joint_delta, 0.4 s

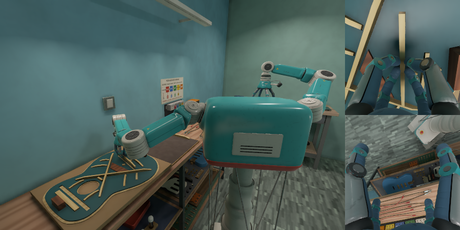R joints 104 64 -63 110 -61 103 164, 371 -195 346, 0 0 -100, 0 100 0, 126, tips 0 -73 123, 72 0 123, 0 72 123, -72 0 123. L joints -59 48 60 108 -104 96 -27, 18 674 72, -1 0 -100, 100 10 -1, 12, tips 0 12 124, 13 0 124, 0 -13 124, -13 0 123. Torso joints 466. Base. Camera -768 257 556, 95 14 -28, 14 -99 -2

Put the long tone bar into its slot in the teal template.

L508507477483495496494488t500497498i494500498m500505498r503501499 B500500500
